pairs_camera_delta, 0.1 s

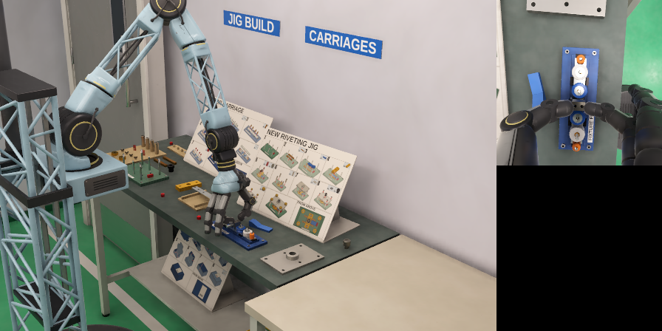R -39 183 2166, 16 97 17, -79 23 -57, 16, tips 0 -22 158, 30 95 177, 0 18 160, -30 95 176. Base. Camera 1011, 0 -93 -36

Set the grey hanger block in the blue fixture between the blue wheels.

position x=+0 y=+5 z=+2 rotation rx=+0.0 ry=-0.5 rz=-0.2 grip=-15 thumb thumb_x=+0 thumb_y=+8 thumb_z=-4 index index_x=+0 index_y=+1 index_z=-1 middle middle_x=+0 middle_y=-12 middle_z=-6 | base forward=+0 left=+0 turn_left=+0.0
